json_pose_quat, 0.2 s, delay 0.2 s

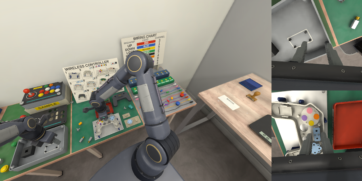R 435 -76 856, 1 0 -100, 97 -25 1, 20. L 454 231 889, 0 0 -100, -71 -71 0, 45. Base. Camera 37 -46 1528, 53 -40 -75, -60 -80 0
{"right": {"position": [0.435, -0.076, 0.856], "rotation": [0.002, 0.791, 0.612, 0.004], "gripper": 0.020}, "left": {"position": [0.454, 0.231, 0.889], "rotation": [0.002, 0.924, -0.383, 0.000], "gripper": 0.045}, "base": [0.000, 0.000, 0.000]}

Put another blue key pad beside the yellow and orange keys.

{"right": {"position": [0.401, -0.117, 0.875], "rotation": [0.002, 0.788, 0.615, 0.003], "gripper": 0.051}}
